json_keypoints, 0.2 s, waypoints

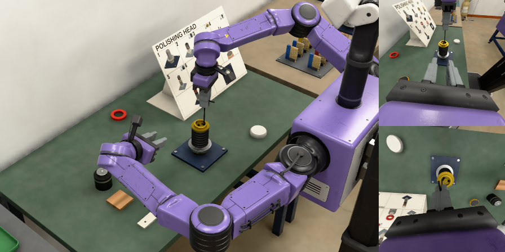R 485 55 212, 0 0 -100, -24 97 0, 3. L 471 303 228, 11 -92 -38, -99 -5 -15, 25. Base. Camera -301 1155 1215, 47 -61 -63, -79 -62 1
{"right": {"points": [484.6, 55.0, 332.4, 487.4, 43.9, 212.4, 481.8, 66.5, 212.5]}, "left": {"points": [458.0, 413.2, 273.8, 448.9, 301.8, 224.7, 493.5, 304.3, 231.6]}, "base": [0.0, 0.0, 0.000]}

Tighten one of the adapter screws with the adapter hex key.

{"right": {"points": [484.3, 56.2, 325.9, 487.3, 45.9, 206.0, 482.4, 65.6, 205.9]}, "left": {"points": [457.2, 412.2, 274.6, 448.8, 300.9, 225.1, 493.3, 303.6, 232.2]}, "base": [-0.2, 0.0, 0.000]}
